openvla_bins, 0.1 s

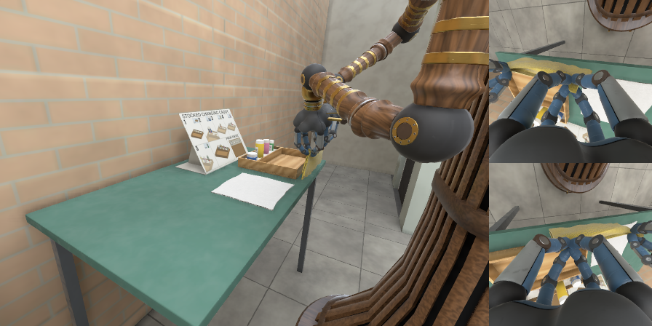R 354 -93 1041, -21 98 0, -93 -20 -30, 2, tips 0 -13 178, 10 -1 175, -1 9 175, -15 4 177. L 260 -46 885, 14 81 57, 27 52 -81, 7, tips 0 15 177, 11 3 176, -1 -12 177, -13 -3 176. Base. Camera 378, 4 -95 -31

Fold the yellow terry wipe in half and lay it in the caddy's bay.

135 123 144 128 128 128 0 128 128 128 128 128 128 128 128 128 128 128 128 135 123 144 128 127 129 0 128 128 128 128 128 128 128 128 128 128 128 128 128 128 128
